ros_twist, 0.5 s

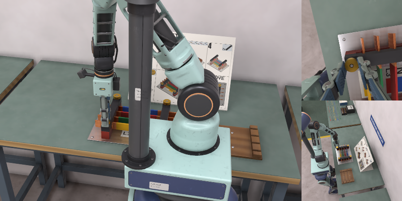R 233 311 87, 0 0 -100, 99 11 0, 27. Base. Camera -785 10 860, 83 12 -55, 16 -99 3

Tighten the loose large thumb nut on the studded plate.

twist: {linear: {x: 0.000, y: 0.000, z: 0.002}, angular: {x: 0.00, y: 0.00, z: 0.00}}
gripper: {position: 0.043}
cmd_vel: {linear: {x: 0.000, y: 0.000}, angular: {z: 0.000}}
